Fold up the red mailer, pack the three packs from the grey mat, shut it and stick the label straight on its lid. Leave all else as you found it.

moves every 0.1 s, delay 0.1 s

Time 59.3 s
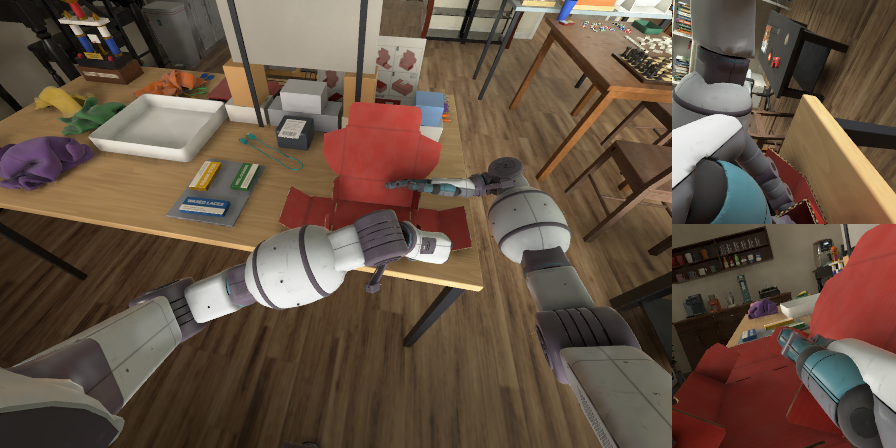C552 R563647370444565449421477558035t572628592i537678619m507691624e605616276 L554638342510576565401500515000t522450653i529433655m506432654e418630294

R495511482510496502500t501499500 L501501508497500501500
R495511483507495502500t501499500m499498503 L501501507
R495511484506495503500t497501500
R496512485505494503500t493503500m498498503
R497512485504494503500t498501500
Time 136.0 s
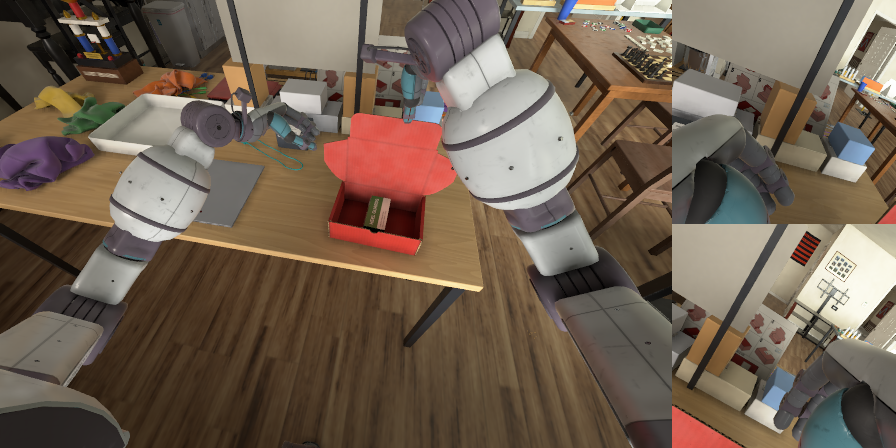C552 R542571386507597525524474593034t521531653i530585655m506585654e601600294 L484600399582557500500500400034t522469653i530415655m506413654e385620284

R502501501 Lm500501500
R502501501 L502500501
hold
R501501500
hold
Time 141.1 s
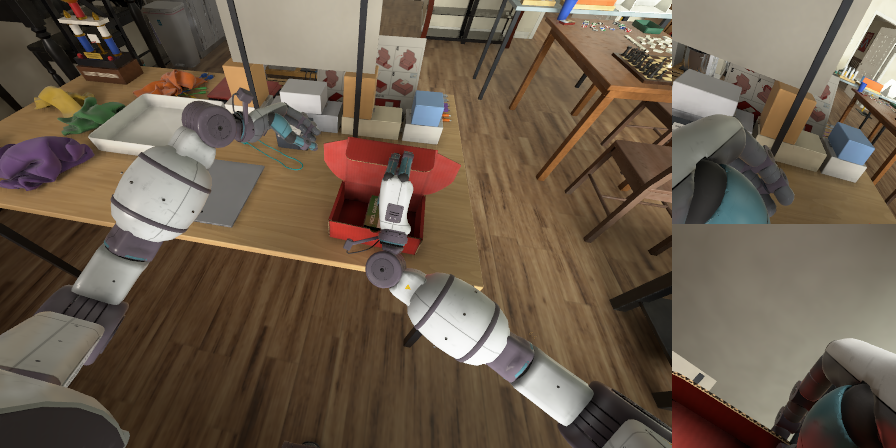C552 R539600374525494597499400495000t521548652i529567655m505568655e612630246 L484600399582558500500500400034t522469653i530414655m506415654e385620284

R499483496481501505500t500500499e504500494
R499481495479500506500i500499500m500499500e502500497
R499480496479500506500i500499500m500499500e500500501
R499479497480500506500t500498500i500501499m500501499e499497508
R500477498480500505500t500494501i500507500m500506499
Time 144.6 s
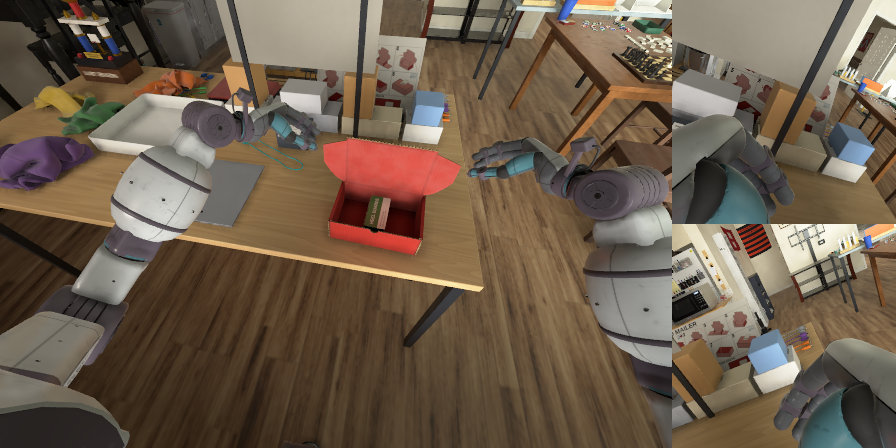C552 R587600372428557540549500587034t521531653i530585655m505585655e630623226 L484600399582558500500500400034t522469653i530414655m506415654e385620284

R499500499
R498500499
hold
hold
hold
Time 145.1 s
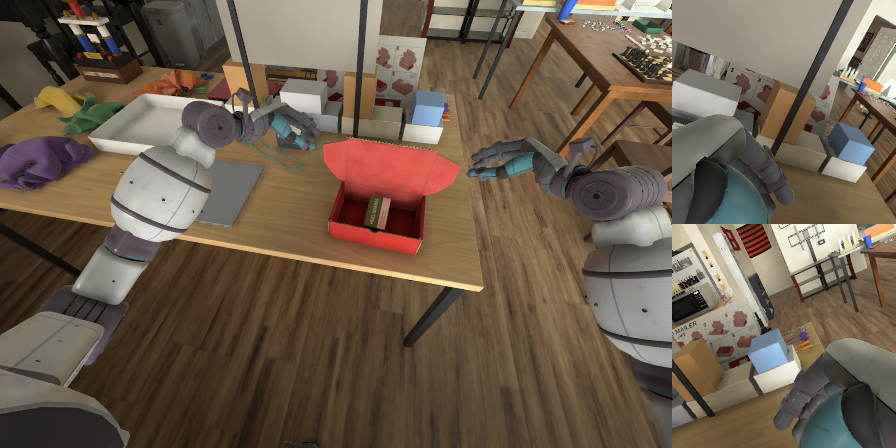C552 R586601372428557540549500587034t521531653i530585655m505585655e630623225 L484600399582558500500500400034t522469653i530414655m506415654e385620284

R489509505t500501500i500498500m500498500 L512510499t500499500i500502500m500502500
R478518509t500504500i500496500m500496500 L523519497t500496500i500505500m500505500
R476520510i500495500m500495500 L525521497m500505500
R484512508t500504500i500495500m500495500 L517513499500499500500t499496500i500505500m500505500
R489507506t500503500i500495500m500495500 L511508500t499497500i500505500m500505500
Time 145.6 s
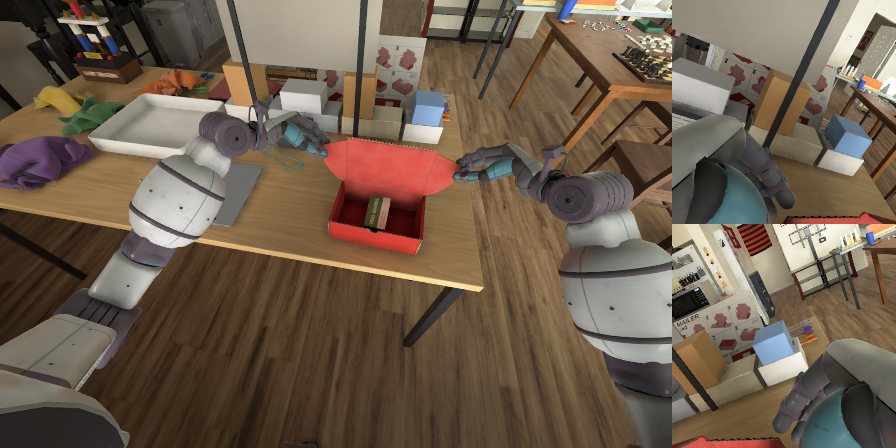C552 R579606375428557540549500587026t521534653i530580655m505581655e625627227 L491606398582558500500500400026t522466653i530419655m506420654e389623283

R492507504t500503500i500496500 L510507499t500497500i500505500
R495504503t500503500 Lt500497500i500503500
Rt500503500 L503502500t500496500
Ri500497499m500498499 Li500502499m500502499
Rt500500501i500499500m500498500 Lt500500501i500502500m500501500
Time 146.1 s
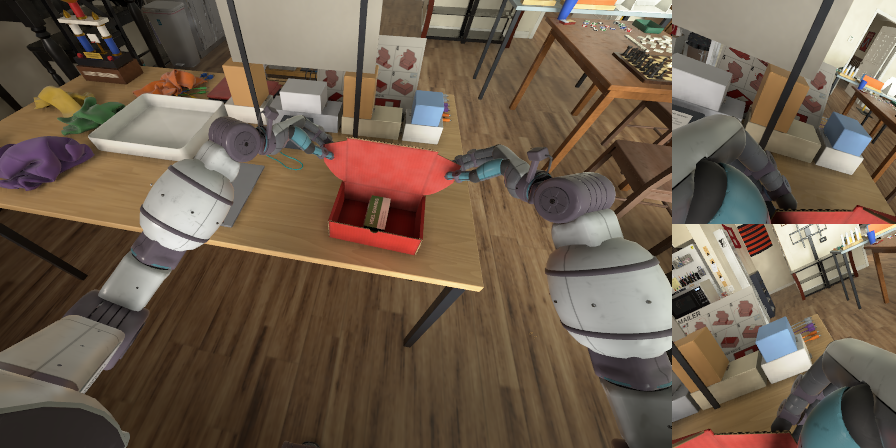C552 R576608377428557540549500587017t521539653i530576655m505576655e622629229 L495608398582557501501500400016t521461653i530424655m506424654e392625283

Rt500503500i500496500m500495500 Lt500498500i500504500m500504500
Rt500505500 Lt500495500m500504500
Rt500506500i500495500m500495500 Lt500494500i500505500m500505500
Rt500505500i500495500m500495500 Lt500495500i500505500m500505500
Rt500505500i500495500m500495500 Lt500495500i500505500m500504500
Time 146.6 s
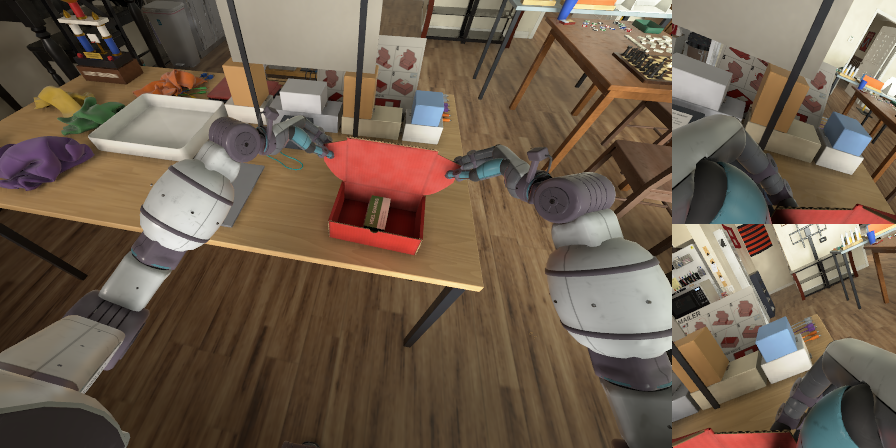C552 R577608377428557540549500587006t521544653i530570655m505570655e622629229 L495608398582557501501500400006t522456654i530430655m506430654e392625283

Rt500501500m500499500 Lt500499500m499500500
Rt501508497i500496498m501498498 Lt501492497i500504498m500502498
Rt501515494i500492496m501495497 L500500500t501484494i500508496m500505497
Rt502520492i500489495m501493496 Lt502479492i500511495m501507497
R500500499500501500500 L499500499500499500500t502481493
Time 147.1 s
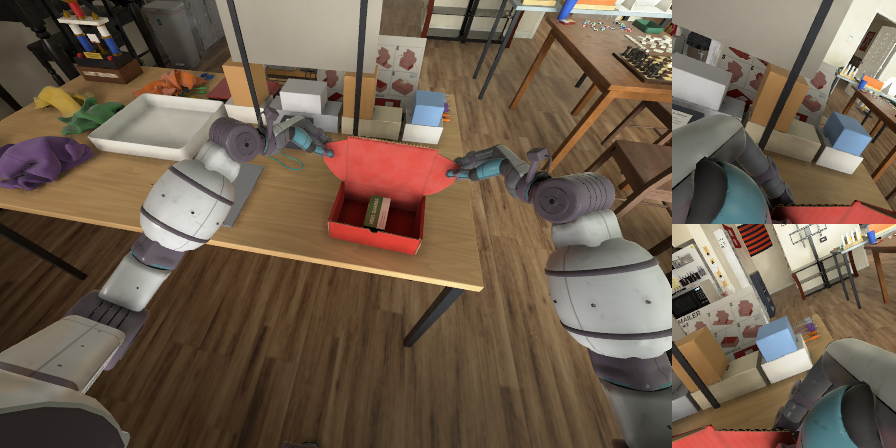C552 R576609377428557540549500587000t522548652i530565654m506569654e622629229 L495608398582558501501500400000t522452653i530435654m506431654e392625283

R498500495500508499500m500492497 L499500495500493500500m501507497
R495500491500515499500 L500500490500485500500
R493500488500519500500 L501499487500481500500
R491500488500520500500e462525494 L502500486500480500500
R490501490500520500500 L504500487500480500500
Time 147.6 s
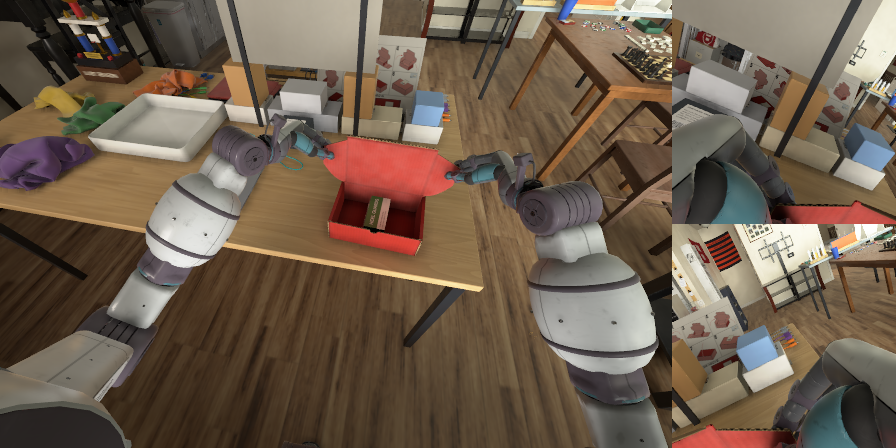C552 R575609374438557553565500576000t522548652i531565654m505569655e614635227 L494608395580557517520500402000t522452652i531435653m506431654e396631277

R488501491500520500500 L506501487500480500500
R486501492500520500500 L508501486500480500500
R484502492499520500500 L510501485500480500500
R482502493499519500500 L512501484500480500500
R480502494500519500500e449514508 L514502484500481500500
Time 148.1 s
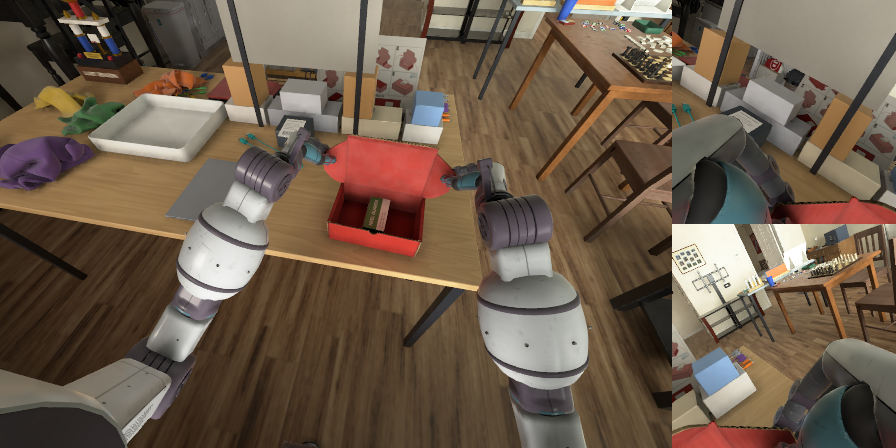C552 R571609370459557571587500550000t522549652i531566654m505568654e592646226 L496608390570557543552500415000t522451652i531434654m506431654e414643267

R479503495500520500500e459509511 L517502485500481501500e550515486
R476503497500520500500e471504515 L520501486500481501500e542509494
R474502500499518500500e479500521 L523501487500481501500i499513495e533503503
R474502503499516500500t501517494i498487495m501496498e485497524 L524501489500484500500e524499509
R481502504499510500500e491497518 L518501493500490500500e515499509
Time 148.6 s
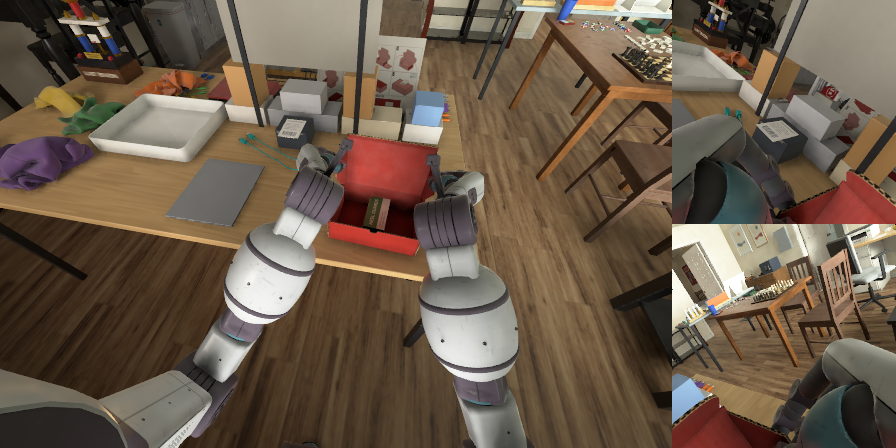C552 R563609367484557581598500519000t523548652i531568654m506565653e574650231 L502608384552557564577500436000t523452653i531432654m506435653e434649262

Li498514495m500501500
Rt500519493i500487495m500499499
L505501500
hold
hold
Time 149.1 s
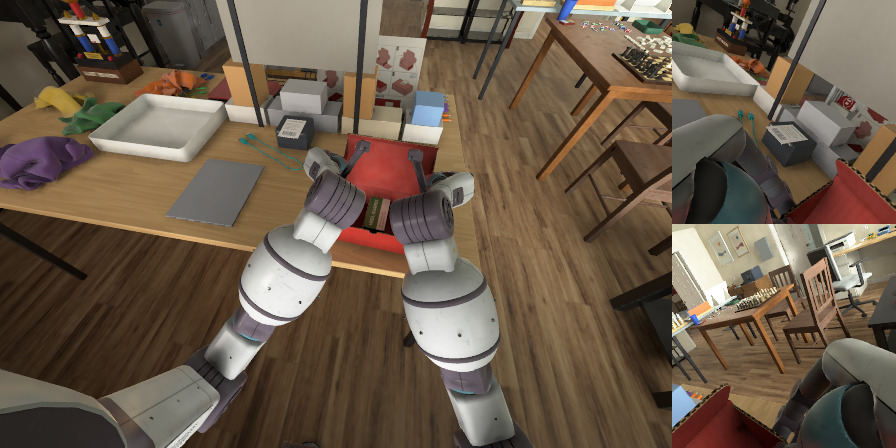C552 R560609368490557582599500512000t523548653i529568654m506564652e572650236 L505608383548557567582500442000t523452653i529431655m506435653e438649264

R495509494504499501500e512502484 L501509493503502497500t499482493e481502489
R494515486510499501500e516505465 L499516485508503494500e470505472
R493520481514499502500e513508450 L497521480511503491500e467508457
R492521482516499502500e506507448 L498522481513502490500e475508451
R493525485517499502500e505505449 L499525485513502489500
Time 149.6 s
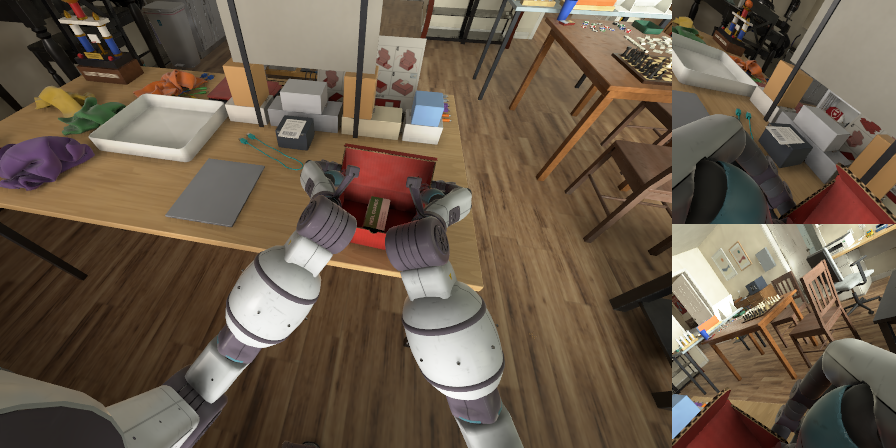C552 R559612363490544589599500511000t523548653i529568654m506565653e576651226 L503612378553544573581501441000t523452653i529431655m506434653e430651255

R494527488516498502500e503503451 L500528487512502490500
R494529489514498503500e501501456 L501530488511502490500
R494527489514498503500e500499462 L501528488511501491500
R494529490513498502500t500518493e499499467 L501530488510501492500
R494528492512498501500e497499473 L501529490509502492500e495500471
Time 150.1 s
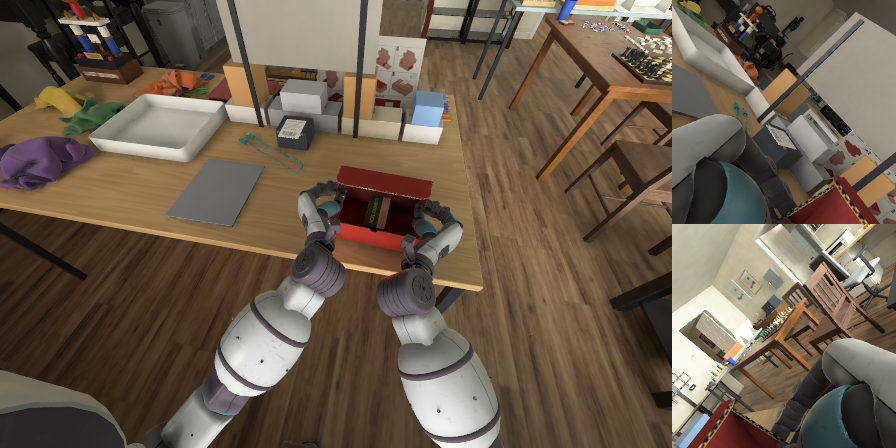C552 R557622355489517598599500511000t522548653i529568654m506567654e576653203 L501622371557517580581501442000t521452652i529431655m506432654e424653231

R495520496507498501500 L503521495t501483494i500515494m500506497e493499486
Rt501514495i500490496m500496498 L503511499501502498500e493498498
Rt501505499i500496499m500498500 Le497499503
Rt500499500i500499500m500500499 L504504501
Ri499500500m500500499
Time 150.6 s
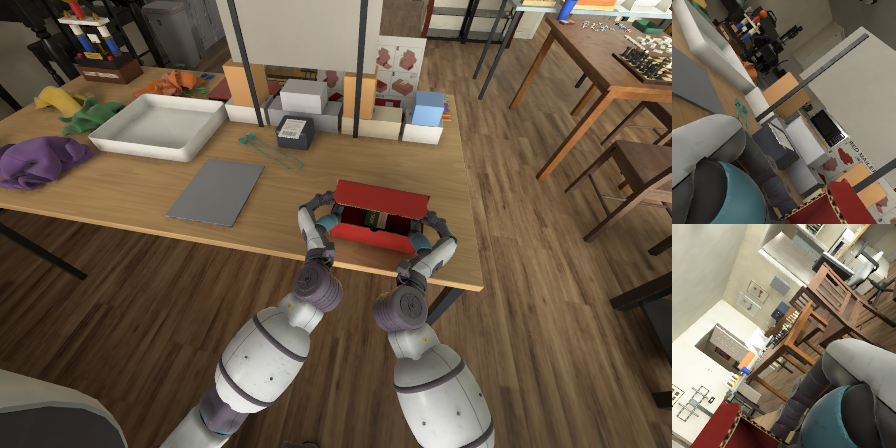C552 R556627353489508599599499511002t521547653i530570655m506568654e575652195 L501627368558507581581501441000t520452652i529431655m506431655e423653223

Rt500500499i500499499m500501499 Li500517493
Rt500500499i500500499m500502500
Rt500498500i500501499m500504501
Rt500496500i500502499
Rt500497500m500503500
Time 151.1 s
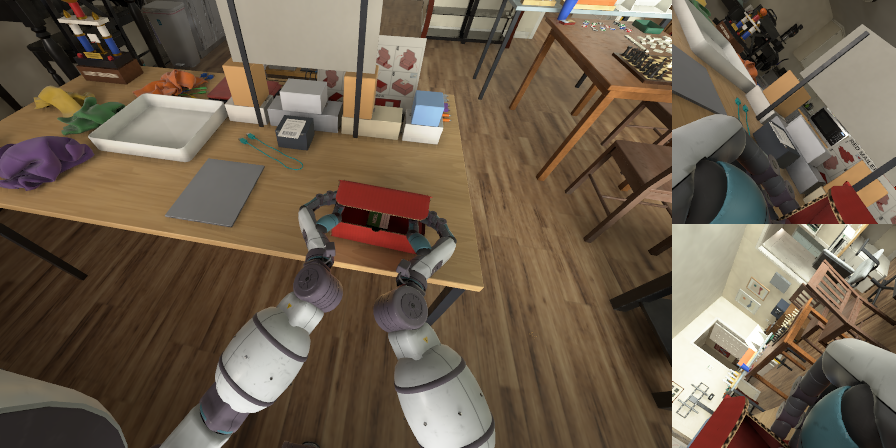C552 R556627353488509599599500512008t521544653i530573654m506571654e575652195 L501627368559508581581500441000t521452652i531432655m506431654e423653223

Rt500499500
R500500498t500499500i499501500m500503500
R502499487t500498500i499503500m500504500
R505498475499500500500t500497501i500503500m500503501
R512494471495496499500t500495501i500504500m500504501e526490472 Lt503483494
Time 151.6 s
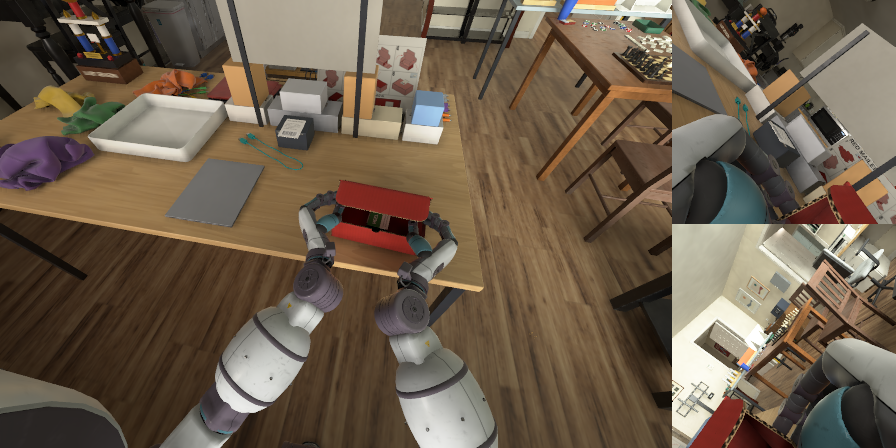C552 R556627350488509599599500512016t521541653i529578654m506576654e576652193 L501627368559508580581500441000t521452652i531432654m506432654e423653222

R520489474490492498500i501502500e547484479
R526486483486490497500t501496500i500502500m500504500e563478490
R527485490484489496500t501502499i501500500m500501499e568474501
R525477495483490496500t501506498i500503500m500503499e567473515 Lt502480493i498511495m500503499
R522472496481493495500t500514497i500502500m500502500e558476528 Li499507497m500501499
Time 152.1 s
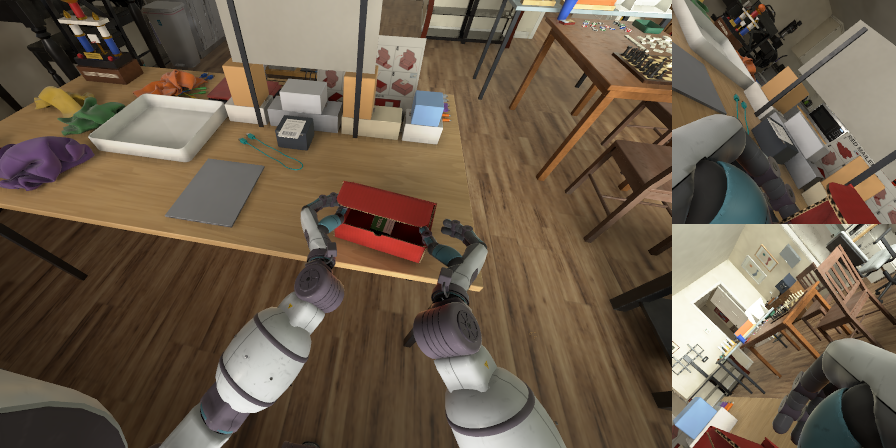C552 R565622341475529593597499526033t521527654i530580654m506580654e597644186 L502627368559508580580500440000t522455654i531437653m506436652e423653223

R511463500480497495500t500501499i500503500m500504500e536486549 Lm500502499
R502458505479501494500t500498500i500502500e514497570 Li499509496
R495455508479503493500t500495500i500503500m500503500e491506585
R490456510480502491500t500497500e471510591
R484462511483499488500t500497500i500503500m500503500e472503587
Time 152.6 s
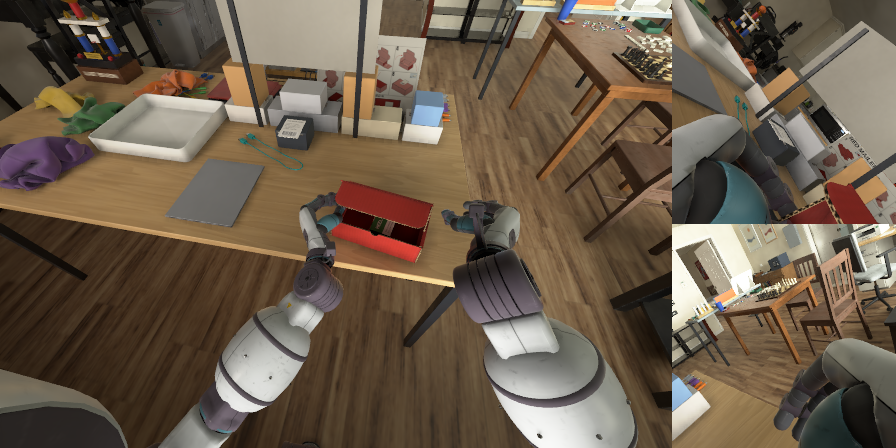C552 R568605340478559577596500528034t521531653i530585654m506585654e611639211 L502627368559509580580500440000t522454653i529436653m506435652e423653223

R478469512486495486500t500497500e484491579
R475478513489492484500i500502500e497483563
R473485513491489484500m500501500e501482549 Lm500504498
R472492512494487485500e504483536
R471495511495486485500i500501500m500501500e505485529
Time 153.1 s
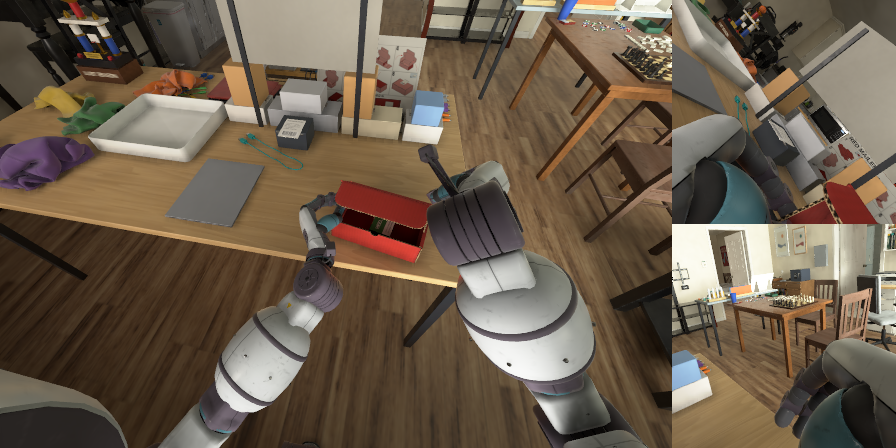C552 R558593345488578561590482541040t521528653i530588654m506588654e604635245 L502627368559508580580500440000t522454653i529436653m506435652e423653223

R472496511496486485500e504485526
R472496511496486485500t500499500m500501500e503485525
R471498511496486486500e502486524
R470497511496485486500i500501500m500501500e501485524
R471496511496485486500e500485524
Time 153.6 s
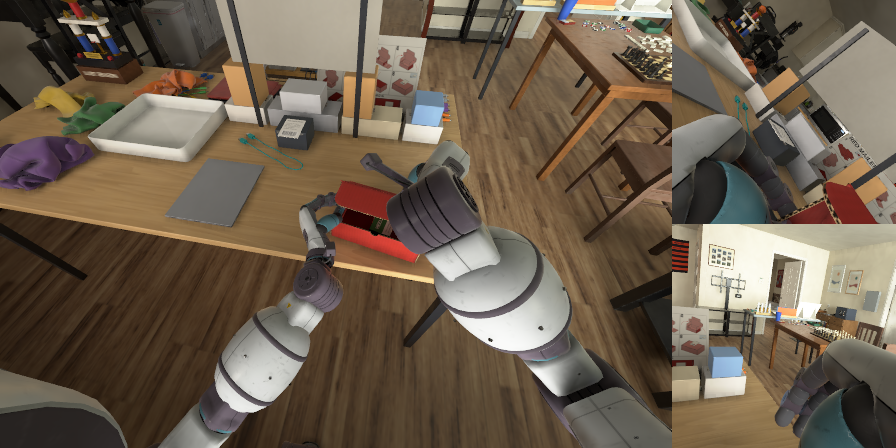C552 R543592350496584554570465561041t521527653i530589654m506589654e606628259 L502627368559509580580500440000t522454653i529436653m506435652e423653223

R471497511496485486500t500499500e499484524
R471497511496485486500e497484525
R471497511496485486500t500498500i500501500m500501500e496484525
R470499511496486486500e495484524
R471502510496486486500t500499501e495485521
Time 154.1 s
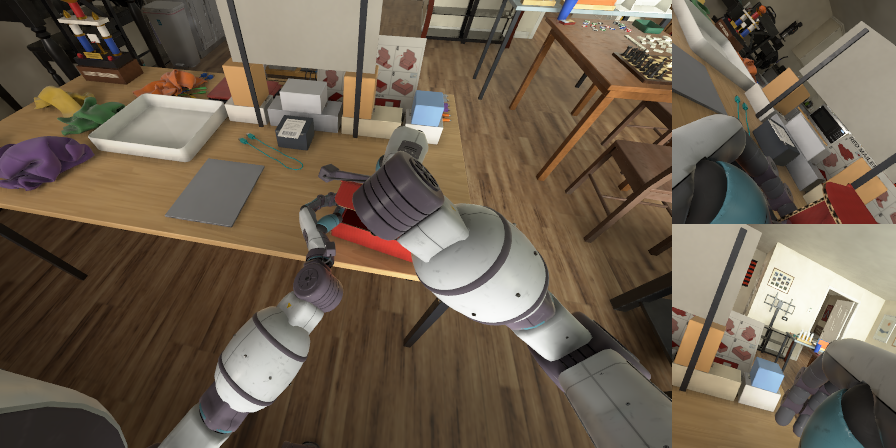C552 R530590355506588547542455579044t521526653i530590654m506590654e605620272 L502627368559509580580500440000t522454653i529436653m506435652e423653223

R477512509497488489500e499491511 Lt501480493i500508497
R484521507498491492500
R492518505
hold
Lm501505497
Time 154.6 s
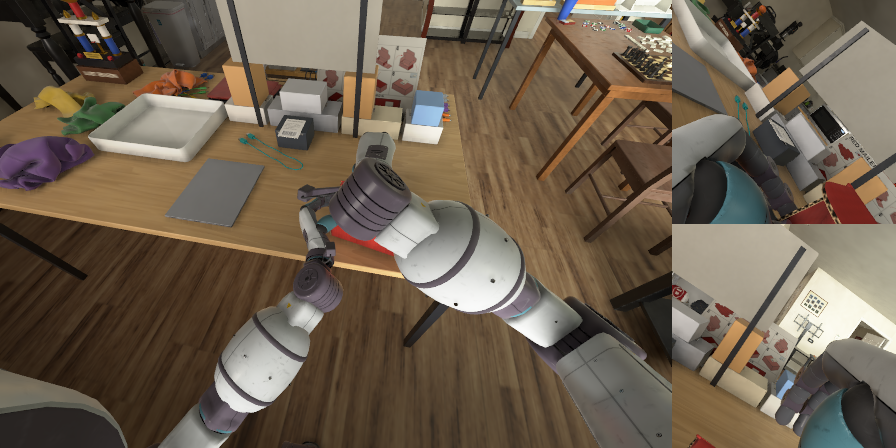C552 R521596359513588546523453585045t521525653i530591654m506591654e604616277 L501627368559509580580500440000t522454653i529435653m506435652e423653223

hold
hold
R502507496499506500500
R502514493500512500500 Lt501485495i500506497m500504498
R501518495501512500500 Lt500495498i500502499m500501499
R501516499502507499500 L499501499t500501500i500499500m500499500
